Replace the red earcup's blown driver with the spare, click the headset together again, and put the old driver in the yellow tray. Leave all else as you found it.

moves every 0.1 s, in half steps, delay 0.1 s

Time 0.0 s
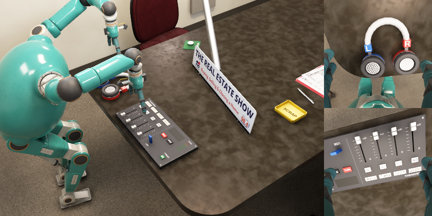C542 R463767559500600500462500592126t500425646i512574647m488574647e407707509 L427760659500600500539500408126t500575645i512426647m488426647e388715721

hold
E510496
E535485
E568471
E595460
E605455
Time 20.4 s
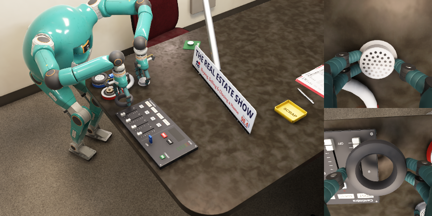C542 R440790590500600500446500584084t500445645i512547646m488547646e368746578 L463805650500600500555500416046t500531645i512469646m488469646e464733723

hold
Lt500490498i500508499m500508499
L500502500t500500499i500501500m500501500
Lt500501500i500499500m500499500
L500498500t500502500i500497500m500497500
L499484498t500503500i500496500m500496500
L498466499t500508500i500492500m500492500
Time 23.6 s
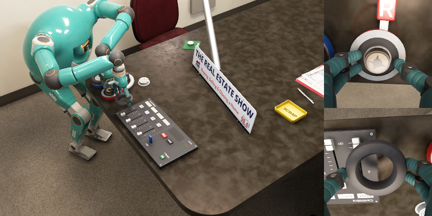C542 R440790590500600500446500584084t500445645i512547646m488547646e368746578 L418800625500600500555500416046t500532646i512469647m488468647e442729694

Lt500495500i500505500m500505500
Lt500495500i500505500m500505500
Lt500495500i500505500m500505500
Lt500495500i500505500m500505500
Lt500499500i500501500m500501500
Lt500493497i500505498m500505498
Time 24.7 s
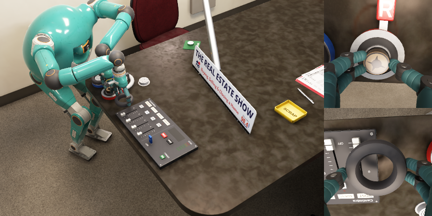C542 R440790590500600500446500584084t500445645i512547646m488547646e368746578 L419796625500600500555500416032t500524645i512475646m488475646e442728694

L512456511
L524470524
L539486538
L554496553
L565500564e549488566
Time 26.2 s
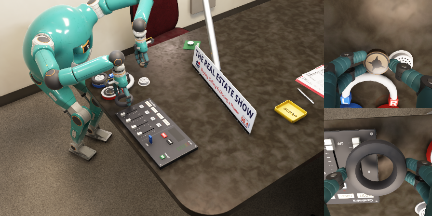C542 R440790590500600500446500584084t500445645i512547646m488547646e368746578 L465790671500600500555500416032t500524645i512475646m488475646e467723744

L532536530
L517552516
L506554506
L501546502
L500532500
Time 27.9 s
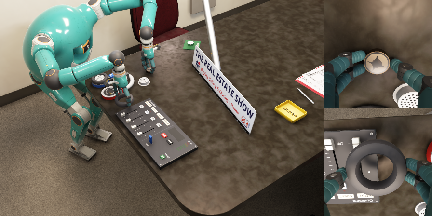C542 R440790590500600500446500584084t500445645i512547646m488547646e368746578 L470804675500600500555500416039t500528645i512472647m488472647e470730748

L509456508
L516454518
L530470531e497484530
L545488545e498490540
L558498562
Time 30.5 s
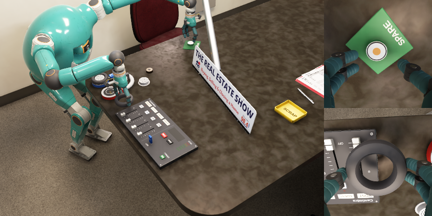C542 R440790590500600500446500584084t500445645i512547646m488547646e368746578 L531796740500600500555500416058t500538645i512463647m488463647e467734777

L504532505i500505500m500505500
L504534505t500495500i500505500m500505500
L502528501t500495500i500505500m500505500
L500520500i500505500m500505500
L500510500t500496500i500505500m500505500
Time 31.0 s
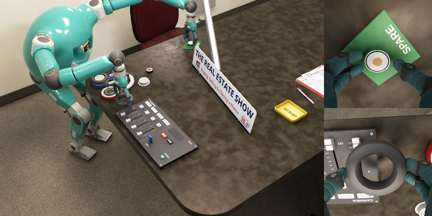C542 R440790590500600500446500584084t500445645i512547646m488547646e368746578 L532803741500600500555500416043t500531645i512470647m488471647e468737777

Lt500496500i500505500m500505500
Lt500496500i500505500m500505500
Lt500496500i500505500m500505500
Lt500501500i500505500m500505500
Lt500496499i500503499m500503499
Lt500489497i500507498m500507498
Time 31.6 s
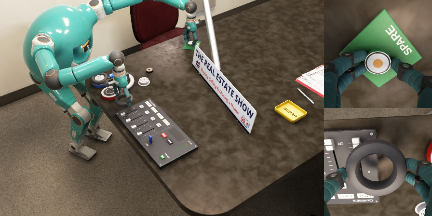C542 R440790590500600500446500584084t500445645i512547646m488547646e368746578 L532804741500600500555500416035t500529646i512476647m488477647e468737777

L500498500t500482494i500511496m500510496
L500482500t500482494i500512496m500512496e498486499
L497466497t500482494i500513496m500513496
L485462486
L471468473
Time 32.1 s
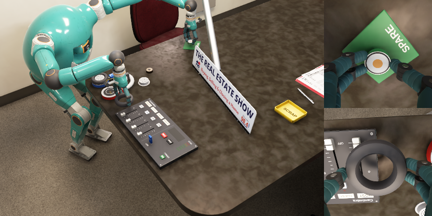C542 R440790590500600500446500584084t500445645i512547646m488547646e368746578 L531799740500600500555500416032t500526645i512477646m488477646e467734777

L455478455
L442488438
L430492429
L425492425
L424490423e498482488
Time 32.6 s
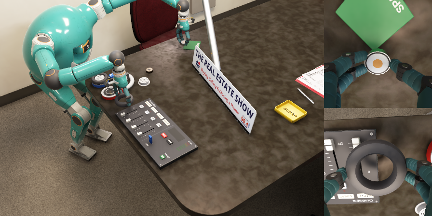C542 R440790590500600500446500584084t500445645i512547646m488547646e368746578 L517794725500600500555500416032t500526645i512477646m488477646e466730779

L424490423
L422492423
L422492423
L424490423
L424492423e506486452
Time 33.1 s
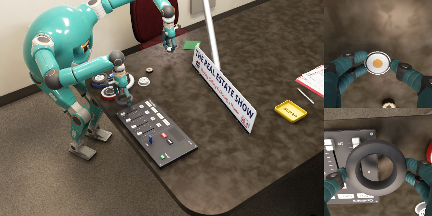C542 R440790590500600500446500584084t500445645i512547646m488547646e368746578 L495792704501600500555500416032t500526645i512477646m488477646e467727770

L424494423e505482446
L422494423
L422494423
L424494423
L424496423
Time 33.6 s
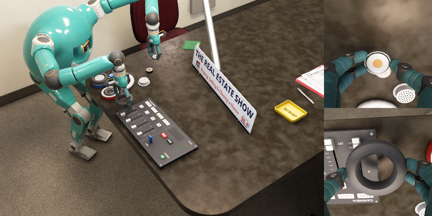C542 R440790590500600500446500584084t500445645i512547646m488547646e368746578 L472790680501600500555500416032t500526645i512477646m488477646e468724753

L424498423
L424498423e486488421
L424498423
L422500423
L422502423
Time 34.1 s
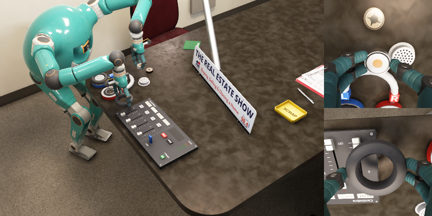C542 R440790590500600500446500584084t500445645i512547646m488547646e368746578 L453789660501600500555500416032t500526645i512477646m488477646e464722731

L425500425
L425500425
L424500423
L425500425e446498418
L431500431
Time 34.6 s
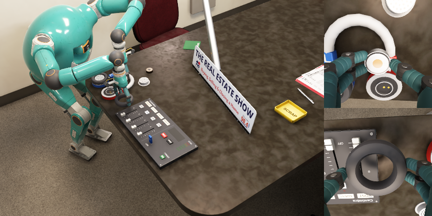C542 R440790590500600500446500584084t500445645i512547646m488547646e368746578 L430790637500600500555500416032t500526645i512477646m488477646e452722707

L440500439
L452510452
L464518463
L481524479
L493524492
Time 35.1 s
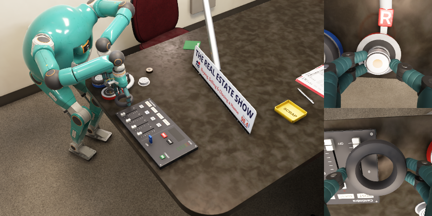C542 R440790590500600500446500584084t500445645i512547646m488547646e368746578 L419792625500600500555500416032t500526645i512477646m488477646e442726695

hold
L501504502
hold
L500500500
L500502500
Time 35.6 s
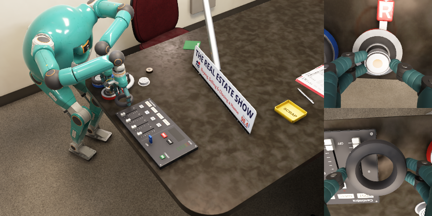C542 R440790590500600500446500584084t500445645i512547646m488547646e368746578 L419795625500600500555500416032t500526645i512477646m488477646e442727694

L500508500
L500514500
L498514501
L500512500
L500512500
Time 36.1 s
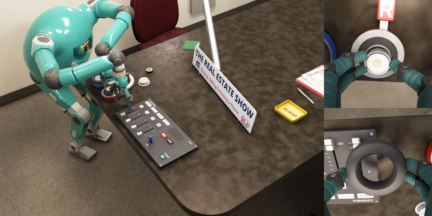C542 R440790590500600500446500584084t500445645i512547646m488547646e368746578 L418798625500600500555500416032t500526645i512477646m488477646e442728694

L500510500
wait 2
L500500500
hold
Lt500487496i500510497m500510497
L500502500t500496499i500504499m500503499
Lt500501500i500499500m500499500
Lt500502500i500498500m500498500
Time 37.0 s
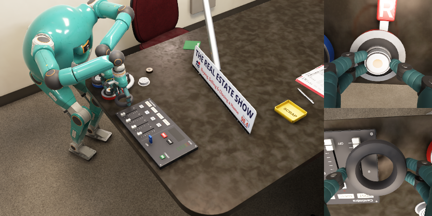C542 R440790590500600500446500584084t500445645i512547646m488547646e368746578 L418799625500600500555500416033t500527645i512477646m488477646e442729694

L501498502t500503500i500496500m500497500
L500482500t500504500i500496500m500496500
L502466501t500512500i500487500m500487500
L510458505t500518500i500481500m500481500
L522458512t500514500
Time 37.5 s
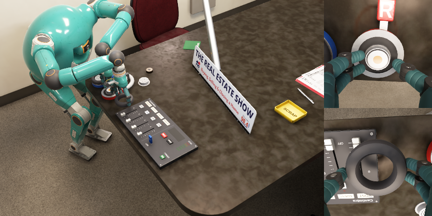C542 R439790590500600500446500584084t500445645i512547646m488547646e368746578 L419795625500600500555500416051t500536645i512467647m488468647e443726695

L542472523m500490500
L561490536t500503500
L580500545
L590500550
L595500553
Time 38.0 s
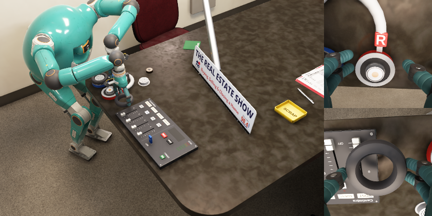C542 R440790590500600500446500584084t500445645i512547646m488547646e368746578 L437790635500600500555500416075t500547645i512455647m488455647e453724708

L593500551
L585500547
L575502542e524500543
L560512534
L545520524
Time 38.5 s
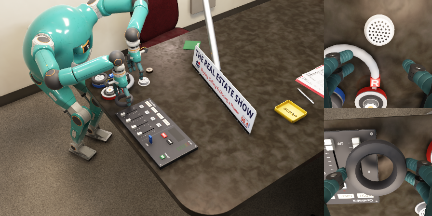C542 R440790590500600500446500584084t500445645i512547646m488547646e368746578 L458790647500600500555500416075t500547645i512454647m488454647e462725722

L525526513
L509526503
hold
L498504501
hold
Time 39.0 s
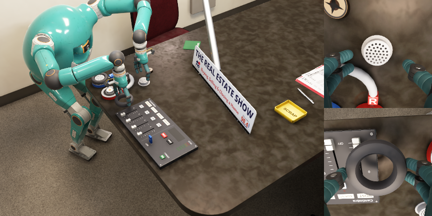C542 R440790590500600500446500584084t500445645i512547646m488547646e368746578 L462795650500600500555500416075t500547645i512454647m488454647e463728723

hold
L500512500t500495500i500504500m500504500
L500526500i500505500m500505500
L500534500t500495500i500505500m500505500
L500532500t500495500i500505500m500505500
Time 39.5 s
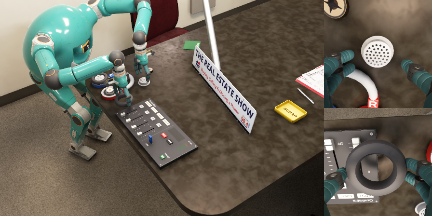C542 R440790590500600500446500584084t500445645i512547646m488547646e368746578 L462799650500600500555500416068t500543645i512458647m488458647e464730723

L501528502t500495500i500505500m500505500
L498524501t500495500i500505500m500505500
L498514501t500495500i500505500m500505500
L500504500t500495500i500505500m500505500
Lt500495500i500505500m500505500
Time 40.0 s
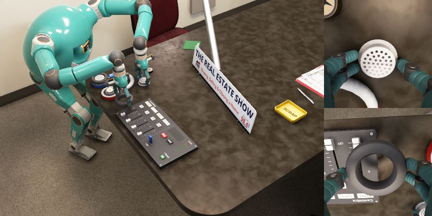C542 R440790590500600500446500584084t500445645i512547646m488547646e368746578 L462805650500600500555500416054t500536645i512465647m488465647e464733723

Lt500495500i500505500m500505500
Lt500500501i500505500m500505500
Lt500496499i500503499m500503499
Lt500488497i500508498m500508498
L500498500t500480494i500512497m500512497
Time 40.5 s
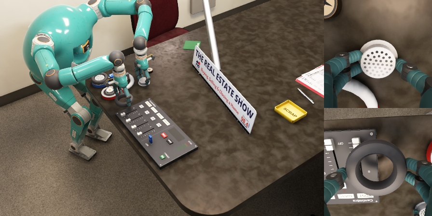C542 R440790590500600500446500584084t500445645i512547646m488547646e368746578 L462805650500600500555500416047t500533645i512469646m488469646e464733723

L500484500t500479494i500514497m500514497
L498464499i500515497m500515497
L488444493i500516497
L473434485
L452446473
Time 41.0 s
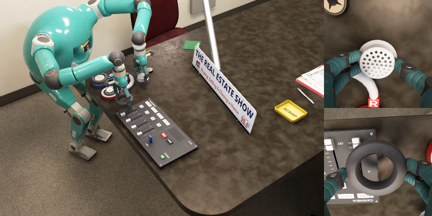C542 R440790590500600500446500584084t500445645i512547646m488547646e368746578 L458792648500600500555500417045t500531645i512469647m488469646e463727722

L431468460e473478458
L419486454e468486449
L412496451e461488441
L410500450
L412500450
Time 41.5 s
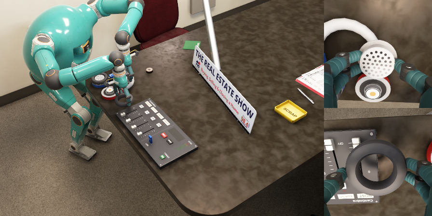C542 R440790590500600500446500584084t500445645i512547646m488547646e368746578 L438790636501600500555500416045t500531645i512469647m488469646e453723708

L419500454
L429502459
L442508467
L458514477
L477518486
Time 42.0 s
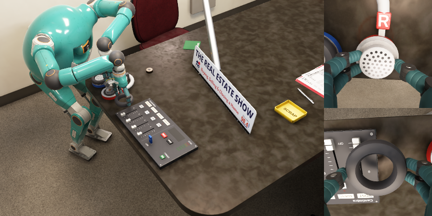C542 R440790590500600500446500584084t500445645i512547646m488547646e368746578 L420791626500600500555500416045t500531645i512469647m488469646e443725696

L490520495
L498514499
hold
hold
hold
L501510502
